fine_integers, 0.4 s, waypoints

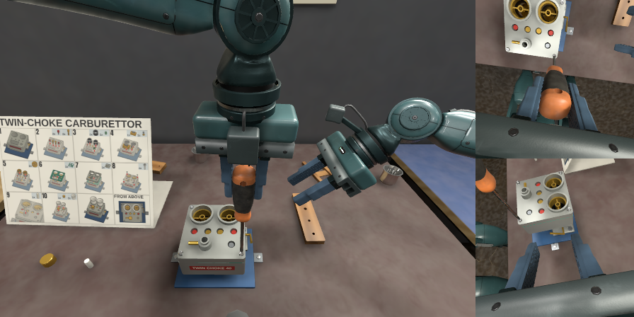R 415 -118 219, 1 72 -70, 100 0 1, 43. L 338 -9 298, 0 0 -100, -9 -100 0, 31. Base. Head 0 37. Camera 116 0 519, 80 0 -60, 0 -100 0
41528,-11786,21931,-17504,-17576,-7474,4320,33778,-910,29843,-31341,1479,45,3074,0,0,0,-17,6461

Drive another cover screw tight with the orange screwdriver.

41567,-11784,21952,-17554,-17640,-7411,4320,33848,-827,29588,-30303,-8187,76,0,11,-18,7,17,6484
